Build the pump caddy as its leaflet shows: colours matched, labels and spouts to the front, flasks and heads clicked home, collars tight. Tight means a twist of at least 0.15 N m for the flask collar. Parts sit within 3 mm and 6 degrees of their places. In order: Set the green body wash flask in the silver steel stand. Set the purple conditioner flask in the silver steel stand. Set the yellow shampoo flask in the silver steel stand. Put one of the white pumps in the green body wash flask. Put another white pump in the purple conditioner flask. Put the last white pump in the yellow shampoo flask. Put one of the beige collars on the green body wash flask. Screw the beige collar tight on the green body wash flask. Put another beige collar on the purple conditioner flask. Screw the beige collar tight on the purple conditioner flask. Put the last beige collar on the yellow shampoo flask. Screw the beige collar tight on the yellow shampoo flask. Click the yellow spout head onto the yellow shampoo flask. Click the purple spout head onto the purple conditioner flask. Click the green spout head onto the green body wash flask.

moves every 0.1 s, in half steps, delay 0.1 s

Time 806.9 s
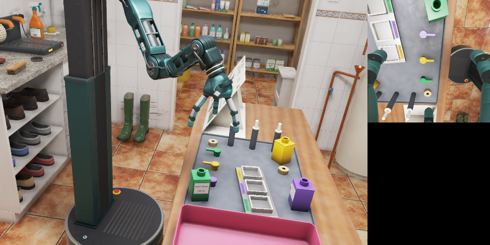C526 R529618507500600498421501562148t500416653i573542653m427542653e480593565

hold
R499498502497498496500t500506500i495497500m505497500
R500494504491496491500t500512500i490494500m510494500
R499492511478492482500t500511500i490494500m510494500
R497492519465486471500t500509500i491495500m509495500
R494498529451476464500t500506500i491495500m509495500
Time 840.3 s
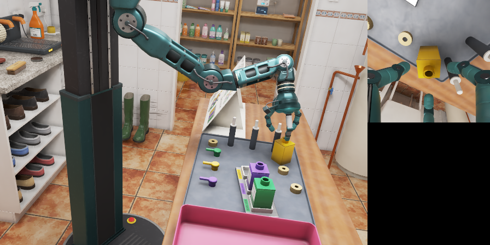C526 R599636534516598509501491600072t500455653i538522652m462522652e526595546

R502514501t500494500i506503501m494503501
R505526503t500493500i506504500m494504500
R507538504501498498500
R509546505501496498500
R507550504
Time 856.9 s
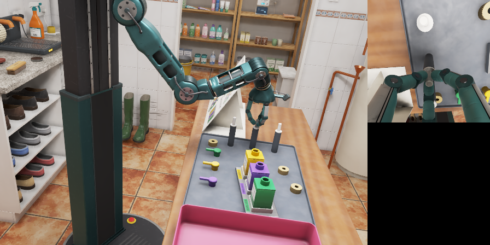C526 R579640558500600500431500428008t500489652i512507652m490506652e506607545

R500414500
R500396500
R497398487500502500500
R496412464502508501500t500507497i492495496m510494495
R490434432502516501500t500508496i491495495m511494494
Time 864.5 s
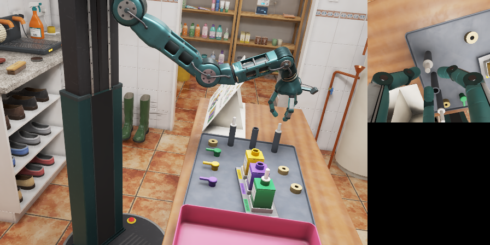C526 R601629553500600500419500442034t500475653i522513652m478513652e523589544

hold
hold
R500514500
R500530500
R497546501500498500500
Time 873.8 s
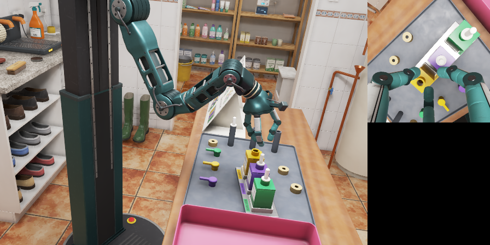C526 R566623493531594486406528479034t500475652i522513653m478513652e487615524

R478494619484478447500
R480500622493476465500
R482504623502476487500
R485506622508474511500
R485510622511474530500
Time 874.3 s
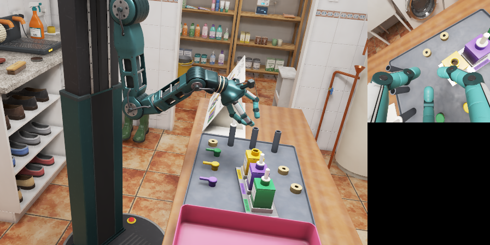C526 R562621523565575487428556459034t500475652i522513653m478513652e460624543

R488514620511474548500
R490516616509476558500
R492518599503480560500
R493518580500484554500
R495516554498490539500
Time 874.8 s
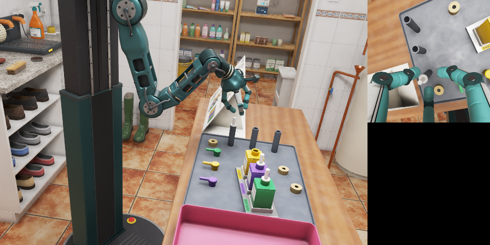C526 R558626556527596504420525445034t500475652i522513653m478513652e482620545

R496514529499494524500
R498510513
R498504504501498503500
hold
hold
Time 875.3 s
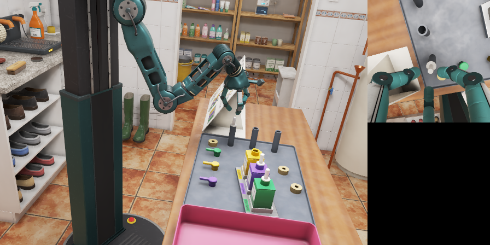C526 R557629562512599504420512442034t500475652i522513653m478513652e487618547

R502516501
R500532500
R498546499
R499548497
R501542498
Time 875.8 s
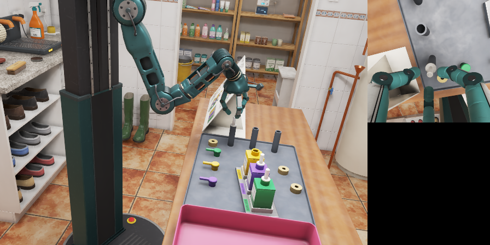C526 R557635562512599504420512441034t500475652i522513653m478513652e483619547

R500530500
R500516500
hold
hold
hold
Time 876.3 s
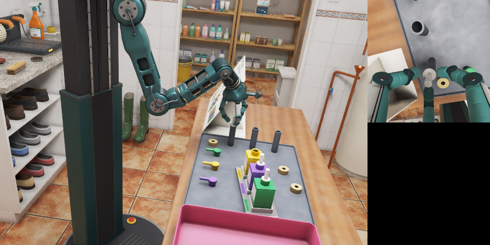C526 R557641561512599504420512441034t500475652i522513653m478513652e479621546

Rt500505500i495497500m504498500
hold
Rt500505500m504498500
Rt500505500i495497500m504498500
Rt500505500i495497500m504498500
Rt500505500i495497500m504498500
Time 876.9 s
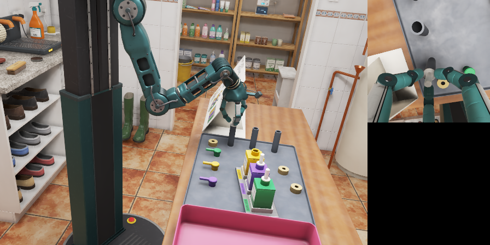C526 R557641561512599504420512441021t500482652i516509653m482510652e479621546

Rt500505500i495497500m504498500
Rt500505500i495497500m504498500
Rt500505500i495497500m504498500
Rt500505500i495497499m504497500
Rt500502498i496498497m503498498
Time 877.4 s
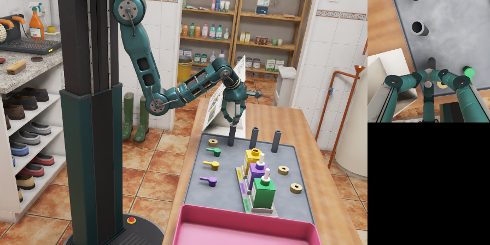C526 R557641561512599504420512441009t500488653i510506654m487508653e479621546

Rt500505497i492495495m507496496
Rt500508495i488493492m511494493
hold
R500494500
R500484500
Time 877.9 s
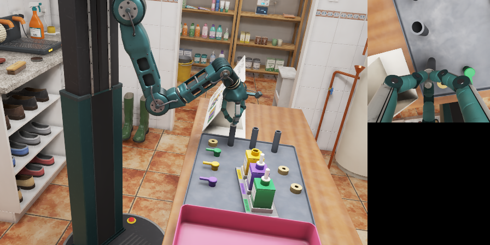C526 R557641561512599504420512441007t500489652i509505652m488507652e479621546

R500464500t500506497i491495495m509495495
R500442500t500505497i493496496m507496496
R500422500
R500408500
R500412496499502502500i492495496m508495496
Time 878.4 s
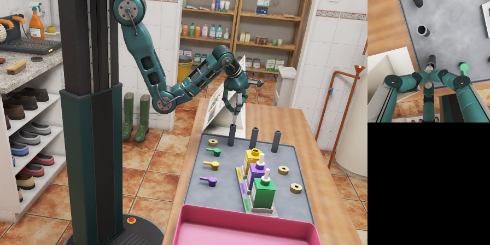C526 R557625561513599504420512441008t500489652i509505652m488507652e489617547

R501428489499504502500t500506497i491495495m509495495
R506446467499508502500t500507497i490494494m510494494
R511456438500514500500
R517466410502520501500t500506497i491495495m508495495
R519474391502526501500t500505498i493496496m507496496
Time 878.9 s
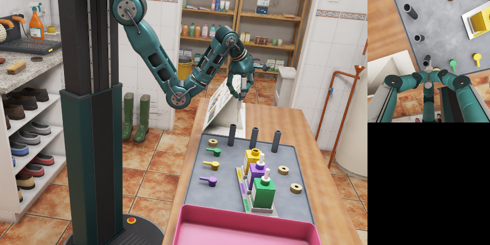C526 R558611553513599503416512448007t500489652i509505652m488507652e499612544

R520480380500528500500
R521484378498528499500
R521490378497528501500t500506497i491495495m509495496
R522494381497528501500i490495494m510494495
R519500391498526499500t500508496i489494493m511493494
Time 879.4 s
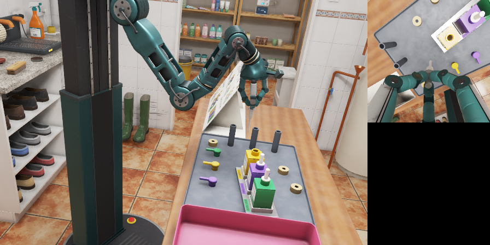C526 R564607522512599500405511470007t500489652i509505652m487507652e504607530

R516506407498522499500i489494494
R511510434498516499500
R507512461498510499500
R503512481
hold
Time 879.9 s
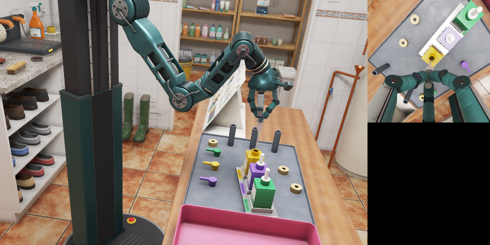C526 R567609503512599498402512485007t500489652i509505652m488507652e504604521

hold
hold
hold
R503506499501500503500
R504512500503500508500
R506518501
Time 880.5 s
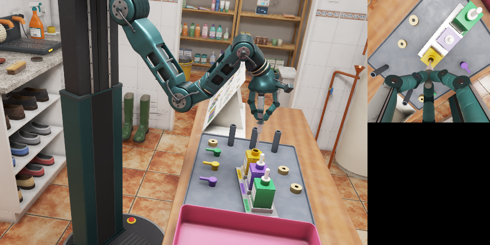C526 R567611503511599498402510485007t500489652i509505652m488507652e503604521

R504524500500500504500
R501540498
R500550500
R498556499
R500554500
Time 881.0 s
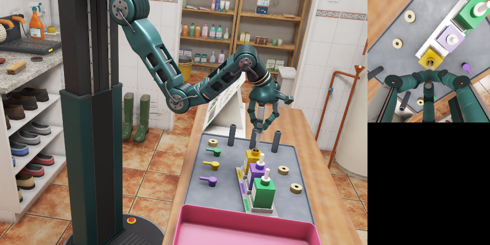C526 R568620503508600498401507485007t500489652i509505652m488507652e501606522

R500548500
R500540500
R500534500
R499534502
R500528500
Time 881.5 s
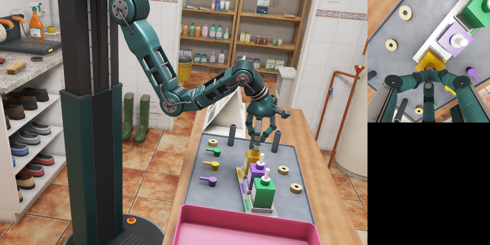C526 R568631503508600498401507485007t500489652i509505652m488507652e496611525

R500522500
R500514500
R500508500
hold
hold
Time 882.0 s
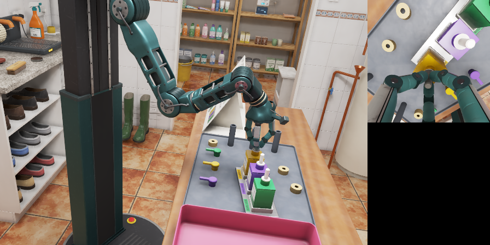C526 R568636503508600498401507485007t500489652i509505652m488507652e494612526

hold
R500500500500502500500t500504498i494497497m506496497
R500498500500504500500t500499500i499500500m501500500
R500498500500506500500i501500500m499500500
Rt500499500i501501500m499501500
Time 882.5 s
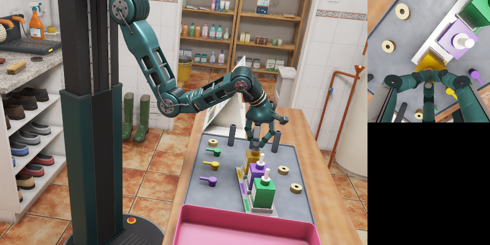C526 R568635503508600498401507487009t500488652i510506653m487508652e494612526

R500500500500502500500t500498499i502501499m498501499
Rt500497500i502501500m498501500
Rt500491500i509505500m493504500
Rt500489500i511506500m491505500
Rt500498500i503502500m499500500
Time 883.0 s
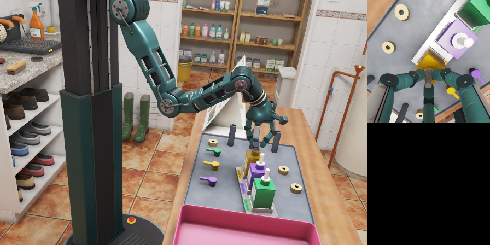C526 R568635503508600498401508488021t500482652i515509653m482510652e494612526

R499490502t500496500i504502500m497501500
R499476502t500493500i507504500m494503500
R504460502498502490500t500488500i510506500m490506500
R509452505493502478500m493504500
R517462511487500460500i505503500
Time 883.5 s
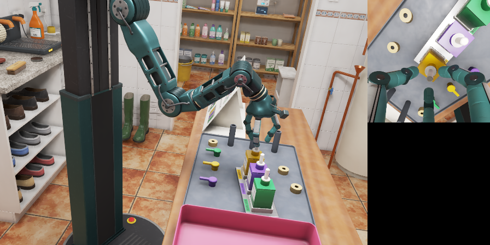C526 R568630503512599497401512489044t500470652i525515652m474515652e495612526

R526476515482500444500m499501500
R535492520480502434500
R543502522483502433500
R556520526490502445500
R570536529499502466500
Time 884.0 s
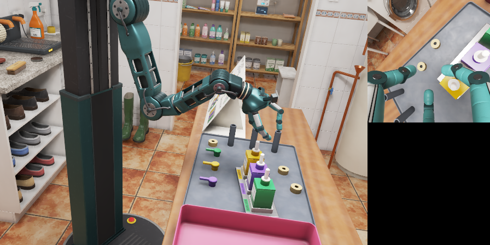C526 R578625507558580483419556485050t500467652i529517652m471517652e478620535

R581554530510500507500
R582566528519500546500
R570570522523500565500
R553570516519502568500
R534566513514500556500
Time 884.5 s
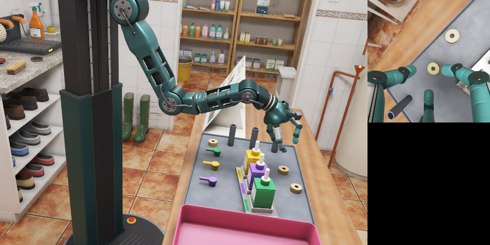C526 R596641514536593493407536491050t500467652i529517652m471517652e494614534

R521562508510500541500
R509554505507500526500
R505540503503500513500
R502524501
R499512502500500500500
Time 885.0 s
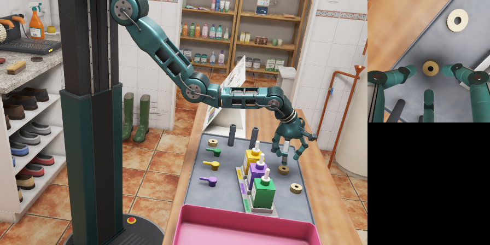C526 R600655516509600499401509493050t500467652i529517652m471517652e513599531

hold
hold
R500502500
R501514498
R499526497
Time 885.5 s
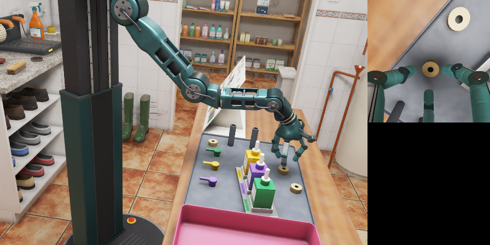C526 R600656516509600499401509493050t500467652i529517652m471517652e513599531

R499538497
R498544499
R498536499
R500524500
R500512500
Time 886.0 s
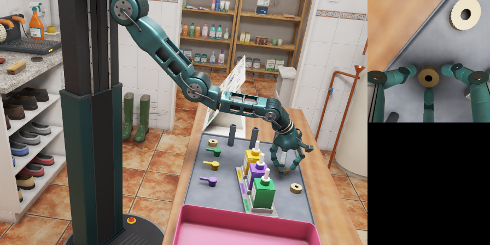C526 R600665516509600499401509493050t500467652i529517652m471517652e514598530

hold
hold
hold
R500500500499500502500t500504500i496498500m504498500
hold
Ri496498500
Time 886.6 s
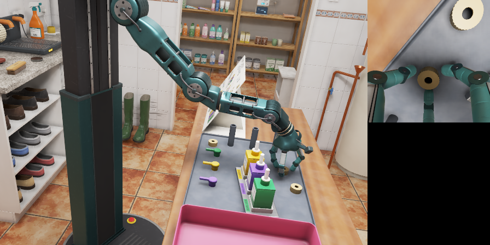C526 R600666516509600499401509493048t500468652i528516652m472516652e514598530

Rt500504500i496497500m504498500
Ri496498500m504498500
Rt500504500i496498500m504498500
Rt500504500i496497500m504498500
Rt500501500i498499499m502499499
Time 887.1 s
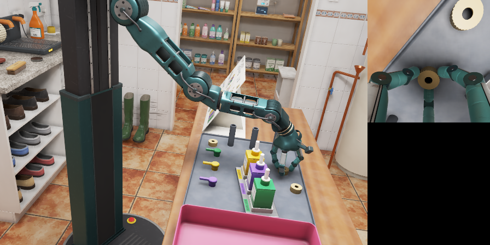C526 R600666516509600499401508493035t500474653i522513653m477513653e514597530

Rt500503498i494496497m506497497
Rt500507497i490494495m510494495
R500494500t500508497i489494495m511494495
R500484500m510494496
R497464496
R494442490500496500500
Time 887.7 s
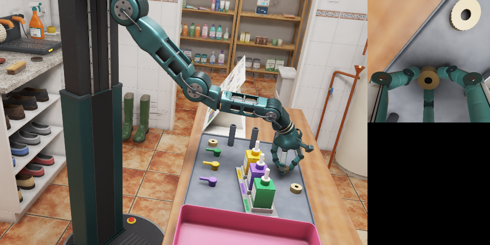C526 R600663515509600499401508493033t500475652i521512652m478512652e513598530

R484420474500490500500
R472408454500484500500
R461406435500478500500
R455410421502472501500
R448418413502468501500
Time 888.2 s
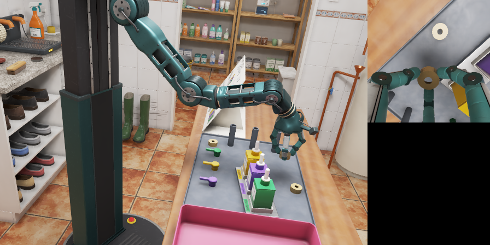C526 R593643505510600500402509480033t500475652i521512652m478512652e510600526

R446426408501466503500
R443432404499466502500
R442438401499464502500
R439448399502464501500
R438460397502464501500
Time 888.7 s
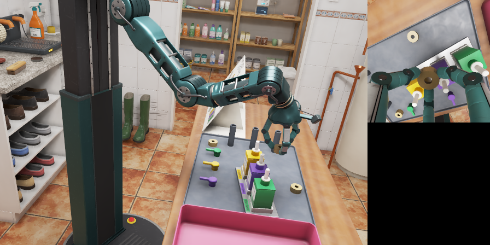C526 R577624479509600503414509449033t500475652i521512652m478512652e507592505

R442476403502466501500
R451500419501470503500
R467516445499480502500
R482524473499490502500
R495520493
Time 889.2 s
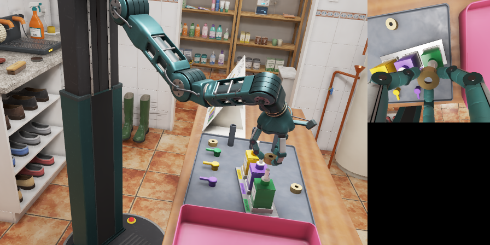C526 R566623462507600505427509432033t500475652i521512652m478512652e505584493

R500510500
hold
hold
hold
R501508498501500498500
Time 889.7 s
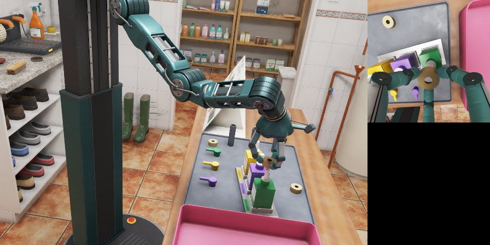C526 R566625461507600505427508432033t500475652i521512652m478512652e504583493

R501514498501496498500
R499518497500478500500
R501518498498462499500
R501518498500470500500
R500518500
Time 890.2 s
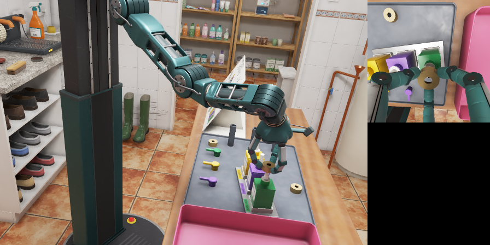C526 R566629461507600506440509420033t500475652i521512652m478512652e506580491

R500518500i491494496m509494496
R499518502
R499522502t500508497i491493496m509493496
R500526500i491493496m509493496
R500526500i491493496m509493496
